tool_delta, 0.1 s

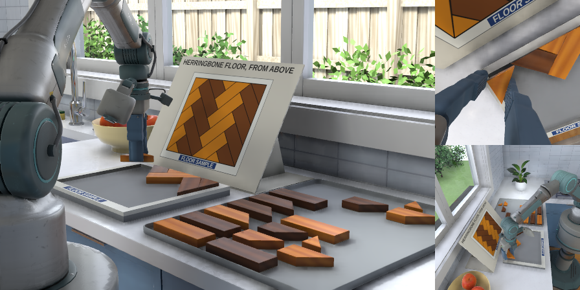R -191 328 1488, -1 100 -1, -6 -1 -100, 38. Base. Camera 379, 0 20 98, 100 1 0

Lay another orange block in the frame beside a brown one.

R500501500500500500496 B500500500
